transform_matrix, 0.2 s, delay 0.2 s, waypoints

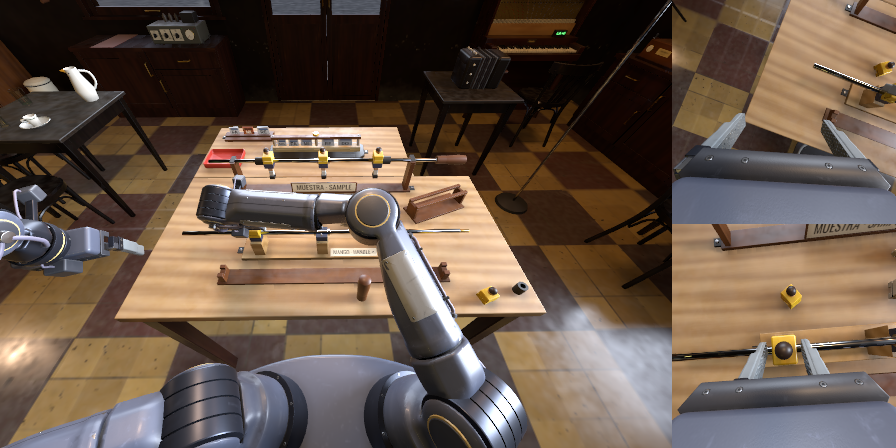R 500 244 123, 47 0 -88, 1 -100 0, 48. L 326 488 236, 40 12 -91, 29 -96 0, 110. Base. Head 0 50. Camera 49 3 675, 64 0 -77, 0 -100 0
right matrix: 0.884 0.011 0.467 0.500 0.010 -1.000 0.004 0.244 0.467 0.001 -0.884 0.123; gripper: 0.048
left matrix: 0.868 0.288 0.405 0.326 0.262 -0.958 0.121 0.488 0.422 0.001 -0.906 0.236; gripper: 0.110
base: 0.000 0.000 0.000
head: -0.002 0.872

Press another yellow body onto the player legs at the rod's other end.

right matrix: 0.886 0.011 0.464 0.490 0.009 -1.000 0.005 0.236 0.464 0.000 -0.886 0.175
left matrix: 0.869 0.286 0.403 0.326 0.255 -0.958 0.131 0.488 0.423 -0.011 -0.906 0.236
